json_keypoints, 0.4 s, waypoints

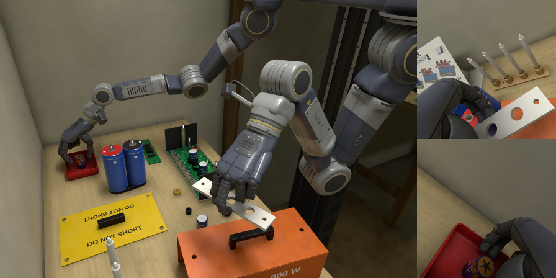R 625 -439 45, 1 0 -100, 100 -9 1, 46, tips 14 16 125, 24 77 125, 6 77 125, -10 40 61, -22 39 55. L 430 161 242, 0 0 -100, -95 -31 0, 30, tips 15 -23 124, 24 -68 126, 7 -68 125, -10 -43 56, -22 -42 51. Base. Camera 685 471 611, -46 -72 -51, -85 53 3
{"right": {"points": [624.0, -438.2, 165.4, 591.7, -435.6, 45.2, 657.5, -441.4, 45.5], "thumb": [14.4, 16.0, 124.5], "index": [23.5, 76.7, 125.1], "middle": [5.7, 77.3, 125.0], "ring": [-10.1, 40.4, 61.4], "little": [-21.8, 39.0, 55.3]}, "left": {"points": [430.4, 160.6, 362.1, 406.5, 152.9, 242.1, 454.3, 168.3, 242.1], "thumb": [15.3, -22.8, 124.3], "index": [24.3, -67.8, 125.8], "middle": [6.8, -68.3, 125.3], "ring": [-9.9, -42.7, 56.2], "little": [-21.9, -42.0, 51.0]}, "base": [0.0, 0.0, 0.000]}

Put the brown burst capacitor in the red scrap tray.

{"right": {"points": [619.0, -427.7, 312.7, 586.3, -425.2, 192.6, 652.3, -430.4, 192.8], "thumb": [15.4, 15.9, 124.6], "index": [23.5, 76.3, 125.0], "middle": [6.7, 77.5, 125.0], "ring": [-10.1, 40.2, 65.8], "little": [-21.5, 39.5, 59.2]}, "left": {"points": [430.4, 160.7, 362.2, 413.6, 155.3, 242.2, 447.2, 166.1, 242.2], "thumb": [18.4, -48.8, 116.3], "index": [21.7, -53.7, 121.8], "middle": [6.0, -56.2, 121.0], "ring": [-10.1, -42.5, 56.1], "little": [-21.4, -41.6, 51.3]}, "base": [-0.2, 0.0, 0.000]}
